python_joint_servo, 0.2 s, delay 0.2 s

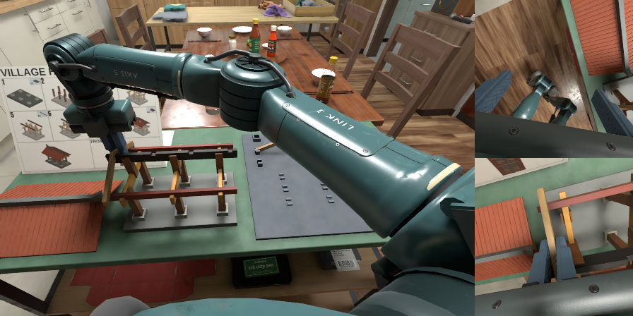R joints 91 -5 -87 45 -91 94 -108, 563 37 158, -1 0 -100, -38 -93 0, 9. L joints 129 63 -111 107 -70 98 -103, 410 312 278, 1 1 -100, 58 -82 0, 110. Torso joints 315. Base. Head -26 43. Camera 104 -36 498, 66 -32 -68, -44 -90 0
right.servo_j([1.596, -0.095, -1.510, 0.778, -1.591, 1.633, -1.882])
right.gripper.move(0.009)
left.servo_j([2.258, 1.094, -1.946, 1.863, -1.220, 1.717, -1.792])
left.gripper.move(0.110)
torso.move(0.315)
base.move(0.000, 0.000, 0.000)
head.move(-0.452, 0.751)

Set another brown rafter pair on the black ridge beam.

right.servo_j([1.596, -0.095, -1.510, 0.779, -1.591, 1.633, -1.882])
right.gripper.move(0.021)
